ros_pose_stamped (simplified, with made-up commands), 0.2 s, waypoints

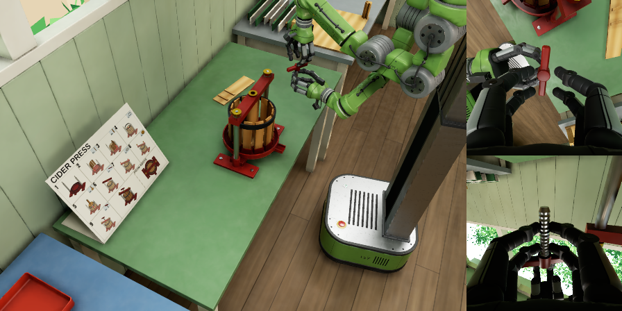R 481 -24 244, 82 -57 0, 57 82 0, 8, tips 18 -11 146, 18 13 146, -18 12 145, -18 -12 145. L 485 -28 325, 0 0 -100, 76 -65 0, 28, tips 19 22 146, 18 -22 147, -18 -21 146, -18 22 146. Base. Camera 386 1352 1228, 17 -66 -73, -97 -26 0
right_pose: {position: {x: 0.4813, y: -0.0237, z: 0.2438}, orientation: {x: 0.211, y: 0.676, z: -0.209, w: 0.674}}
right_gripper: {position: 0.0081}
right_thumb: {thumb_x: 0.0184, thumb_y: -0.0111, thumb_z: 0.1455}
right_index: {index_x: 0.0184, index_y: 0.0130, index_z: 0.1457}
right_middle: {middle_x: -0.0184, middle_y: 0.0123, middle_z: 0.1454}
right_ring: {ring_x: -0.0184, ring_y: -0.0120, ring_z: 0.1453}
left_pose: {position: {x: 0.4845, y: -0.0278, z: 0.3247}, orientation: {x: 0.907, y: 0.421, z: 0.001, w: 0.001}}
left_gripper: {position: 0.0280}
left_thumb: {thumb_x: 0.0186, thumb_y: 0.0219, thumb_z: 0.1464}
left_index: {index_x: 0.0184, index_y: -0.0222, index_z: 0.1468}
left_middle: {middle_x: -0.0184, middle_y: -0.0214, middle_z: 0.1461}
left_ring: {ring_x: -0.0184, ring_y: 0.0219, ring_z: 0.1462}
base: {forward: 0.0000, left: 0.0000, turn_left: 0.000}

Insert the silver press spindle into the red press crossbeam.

right_pose: {position: {x: 0.4814, y: -0.0249, z: 0.2446}, orientation: {x: 0.211, y: 0.677, z: -0.209, w: 0.673}}
right_gripper: {position: 0.0000}
right_thumb: {thumb_x: 0.0183, thumb_y: 0.0189, thumb_z: 0.1266}
right_index: {index_x: 0.0184, index_y: -0.0297, index_z: 0.1155}
right_middle: {middle_x: -0.0184, middle_y: -0.0289, middle_z: 0.1163}
right_ring: {ring_x: -0.0184, ring_y: 0.0284, ring_z: 0.1164}
left_pose: {position: {x: 0.4841, y: -0.0281, z: 0.3253}, orientation: {x: 0.907, y: 0.421, z: 0.002, w: 0.000}}
left_gripper: {position: 0.0277}
left_thumb: {thumb_x: 0.0187, thumb_y: 0.0220, thumb_z: 0.1464}
left_index: {index_x: 0.0184, index_y: -0.0219, index_z: 0.1461}
left_middle: {middle_x: -0.0184, middle_y: -0.0222, middle_z: 0.1460}
left_ring: {ring_x: -0.0184, ring_y: 0.0224, ring_z: 0.1461}
base: {forward: 0.0001, left: 0.0000, turn_left: 0.000}
